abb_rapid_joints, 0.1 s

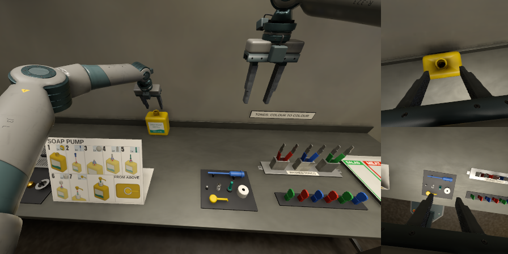R joints 125 36 -100 97 -61 98 -120, 572 -193 461, 0 0 -100, 0 -100 0, 55. L joints 102 25 -114 59 95 -59 35, 881 252 238, 41 0 -91, -1 -100 0, 75. Torso joints 765. Base. Camera 144 4 682, 78 3 -63, 4 -100 0
T_ROB_R: MoveAbsJ [124.5,36.0,-100.1,96.6,-61.3,97.5,-120.0], vmax, fine, tool0;
T_ROB_R: g_MoveTo 54.9;
T_ROB_L: MoveAbsJ [101.8,24.8,-114.2,58.9,95.4,-58.9,34.6], vmax, fine, tool0;
T_ROB_L: g_MoveTo 74.6;
Set_torso [765.4];
Set_base [0.0,0.0,0.0];

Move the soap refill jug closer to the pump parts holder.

T_ROB_L: MoveAbsJ [101.3,24.8,-114.9,59.2,94.6,-57.0,35.3], vmax, fine, tool0;
